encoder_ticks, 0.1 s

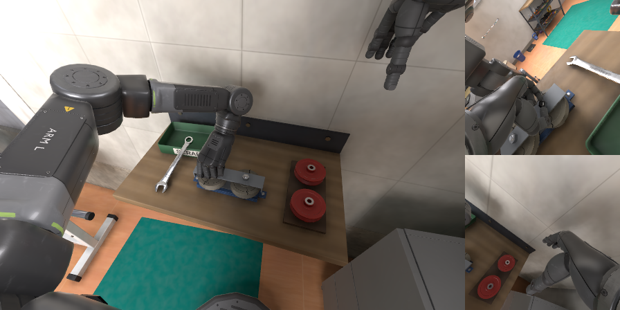R joints 116 36 -74 99 -99 101 -120, 472 -160 1264, 0 0 -100, 100 0 0, 96, tips 15 -12 123, 21 106 124, 4 106 125, -13 107 122, -28 104 102. L joints 96 24 -110 77 118 -104 -149, 427 156 939, 0 0 -100, 94 -34 0, 6, tips 18 -31 106, 18 -60 107, 6 -44 73, -10 -40 65, -22 -39 59. Torso joints 321. Base. Head 14 46. Camera 81 -2 1414, 66 18 -73, 24 -97 -2
3366,2462,1208,3175,920,3192,681,96,15,-12,123,21,106,124,4,106,125,-13,107,122,-28,104,102,3135,2320,795,2929,3388,863,355,6,18,-31,106,18,-60,107,6,-44,73,-10,-40,65,-22,-39,59,321,0,0,2048,2207,2571

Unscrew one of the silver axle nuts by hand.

3366,2462,1208,3174,920,3193,681,96,15,-12,123,21,106,124,4,106,125,-13,107,122,-28,104,102,3128,2330,803,2915,3412,873,406,0,19,-36,104,19,-54,105,6,-44,70,-10,-40,63,-21,-39,56,321,0,0,2048,2207,2570
